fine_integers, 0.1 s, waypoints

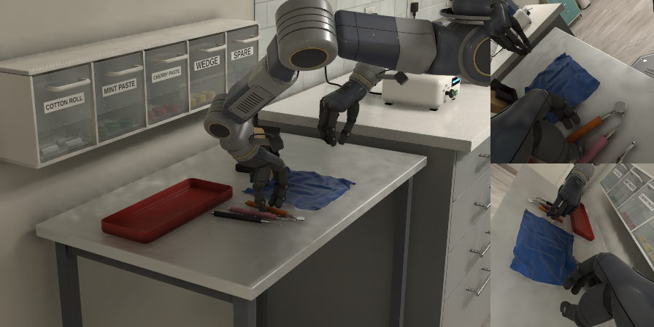R 446 -121 939, 11 7 -99, 50 86 12, 17, tips 15 31 124, 24 62 125, 6 63 125, -10 40 66, -21 39 60. L 475 186 878, 0 -1 -100, 23 97 -1, 24, tips 15 -27 124, 24 -66 125, 6 -67 125, -10 -40 66, -21 -39 60. Base. Camera -152 1496 1443, 44 -84 -31, -89 -46 -1
44568,-12088,93886,7948,29439,1491,1658,1497,3103,12450,2370,6239,12518,646,6284,12506,-961,4046,6572,-2137,3905,5964,47528,18583,87768,-3563,-31198,111,2412,1514,-2723,12440,2402,-6605,12513,595,-6664,12518,-1016,-3988,6601,-2124,-3866,5995,0,0,0

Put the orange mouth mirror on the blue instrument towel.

44641,-12178,93871,8049,29366,1380,1740,1517,3034,12425,2370,6223,12513,651,6366,12478,-962,4045,6580,-2118,3907,5973,47547,18594,87325,-3544,-31194,101,2429,1521,-2737,12476,2312,-6696,12496,602,-6765,12490,-1024,-4079,6585,-2088,-3864,5993,10,-13,-1
